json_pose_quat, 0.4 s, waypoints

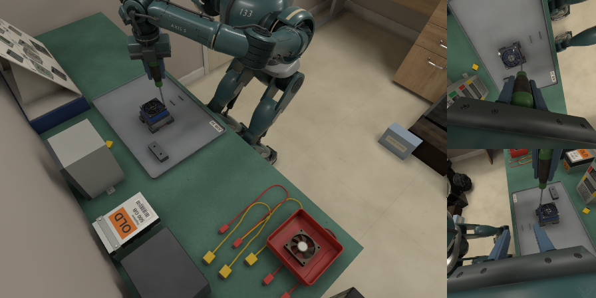R 415 -80 231, 0 71 -71, 100 0 1, 48. L 500 73 221, 1 -1 -100, -83 55 -1, 29. Base. Camera 774 722 778, -37 -44 -82, -76 65 -1
{"right": {"position": [0.415, -0.080, 0.231], "rotation": [0.270, -0.651, -0.655, -0.273], "gripper": 0.048}, "left": {"position": [0.500, 0.073, 0.221], "rotation": [0.003, -0.474, 0.881, -0.004], "gripper": 0.029}, "base": [0.000, 0.000, 0.000]}

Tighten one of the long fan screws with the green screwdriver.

{"left": {"position": [0.501, 0.072, 0.221], "rotation": [0.004, -0.073, 0.997, -0.005], "gripper": 0.000}}
